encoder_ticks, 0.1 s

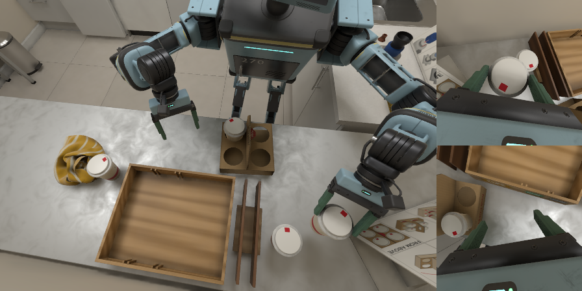R joints 106 50 -50 113 -96 102 25, 513 -233 171, 30 19 -93, 54 -84 0, 100. L joints 113 42 -64 87 -112 73 23, 693 234 187, 64 -22 -74, -33 -94 0, 84. Torso joints 386. Base. Camera 801 -25 726, -42 -12 -90, -21 98 -4
3256,2612,1474,3332,958,3210,2335,100,3339,2525,1317,3042,772,2882,2315,84,386,0,0,2048

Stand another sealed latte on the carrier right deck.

3277,2633,1445,3279,896,3228,2419,100,3318,2582,1346,3174,862,2889,2260,76,388,0,0,2048
